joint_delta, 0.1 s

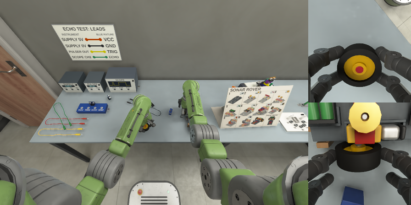R joints 2 24 29 40 38 -114 -144, 615 -214 850, 0 0 -100, -100 0 0, 51, tips 18 -35 146, 18 32 148, -18 45 147, -18 -45 147. L joints -19 -19 80 34 39 -117 13, 476 60 873, 0 0 -100, -70 71 0, 37, tips 19 26 146, 18 -27 146, -18 -28 146, -18 27 146. Torso joints 759. Base. Head 0 52. Camera 110 0 1599, 62 0 -79, 0 -100 0

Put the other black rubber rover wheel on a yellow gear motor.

R500501499500499501499501t500500500i500502500m500501500r500500500 L500501500500500500500485t500488497i501518494m501519495r501480493 B500500500
